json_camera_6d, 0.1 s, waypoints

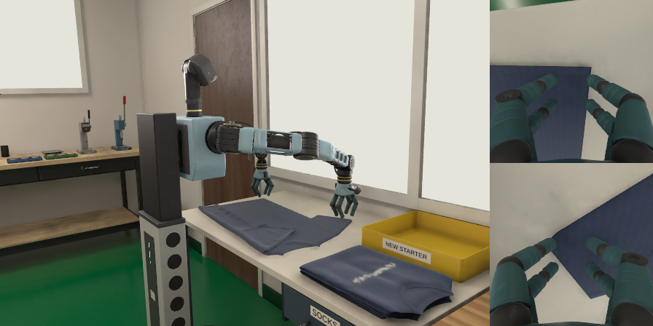R 426 215 1643, 3 99 16, -89 10 -45, 36, tips 18 -26 131, 19 26 131, -19 26 131, -19 -26 131. L 93 161 2034, 3 99 16, 89 -10 45, 36, tips 19 26 131, 19 -26 131, -19 -27 131, -19 26 131. Base. Camera 532, -3 -99 -16
{"right": {"position": [0.426, 0.215, 1.643], "rotation": [0.457, 0.129, -0.880, -0.889, 0.103, -0.446], "gripper": 0.036, "thumb": [0.018, -0.026, 0.131], "index": [0.019, 0.026, 0.131], "middle": [-0.019, 0.026, 0.131], "ring": [-0.019, -0.026, 0.131]}, "left": {"position": [0.093, 0.161, 2.034], "rotation": [-0.457, -0.127, 0.880, 0.889, -0.102, 0.447], "gripper": 0.036, "thumb": [0.019, 0.026, 0.131], "index": [0.019, -0.026, 0.131], "middle": [-0.019, -0.027, 0.131], "ring": [-0.019, 0.026, 0.131]}, "base": [0.000, 0.000, 0.000]}

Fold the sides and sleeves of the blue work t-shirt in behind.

{"right": {"position": [0.425, 0.219, 1.643], "rotation": [0.457, 0.129, -0.880, -0.889, 0.102, -0.446], "gripper": 0.036, "thumb": [0.018, -0.026, 0.131], "index": [0.019, 0.026, 0.131], "middle": [-0.019, 0.026, 0.131], "ring": [-0.019, -0.026, 0.131]}, "left": {"position": [0.092, 0.164, 2.034], "rotation": [-0.458, -0.127, 0.880, 0.888, -0.114, 0.445], "gripper": 0.036, "thumb": [0.019, 0.027, 0.131], "index": [0.019, -0.026, 0.131], "middle": [-0.019, -0.027, 0.131], "ring": [-0.019, 0.026, 0.131]}, "base": [-0.001, 0.000, 0.000]}
